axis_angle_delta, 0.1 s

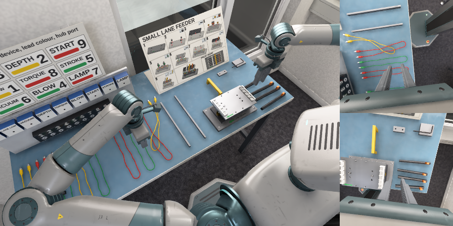R 456 -355 1011, 0 1 -100, -2 -100 -1, 30. L 450 277 1039, 0 0 -100, -100 0 0, 32. Base. Camera 96 315 1775, 47 -23 -85, -50 -87 -4

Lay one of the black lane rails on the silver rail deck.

right position: 0.4 -7.4 -1.2; rotation: -1.00 -0.03 -0.08 0.5
left position: 0.0 0.0 0.0
base: 0.0 0.0 0.0
